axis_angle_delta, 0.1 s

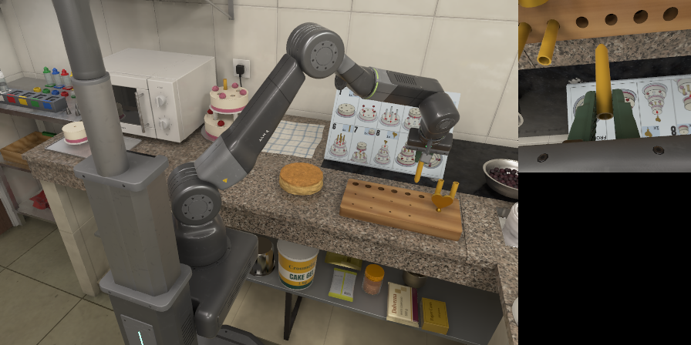R 510 -527 160, 50 0 -86, -1 100 0, 15. Base. Camera -577 -417 743, 78 30 -54, 35 -94 -1

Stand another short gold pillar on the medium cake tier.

position: 1.8 5.5 1.8; rotation: 0.08 0.04 1.00 1.3; gripper: 1.1
